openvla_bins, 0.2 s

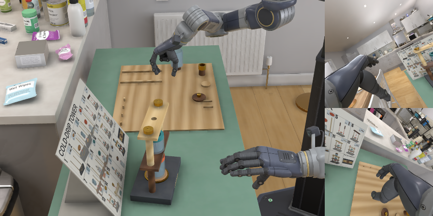R 11 -131 1608, 5 85 53, -91 -18 38, 48, tips 15 16 124, 23 78 126, 6 79 126, -10 40 66, -21 39 60. L 189 159 1076, -69 53 49, 72 52 45, 96, tips 15 12 123, 21 -106 124, 4 -106 125, -13 -107 122, -28 -104 102. Base. Camera 1013, -3 -84 -54

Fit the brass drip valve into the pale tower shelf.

131 124 143 129 132 130 127 128 128 128 128 128 128 128 128 128 128 128 128 128 128 128 128 128 128 128 128 128 255 128 128 128 128 128 128 128 128 128 128 128 128 128 128 128 128 128 128
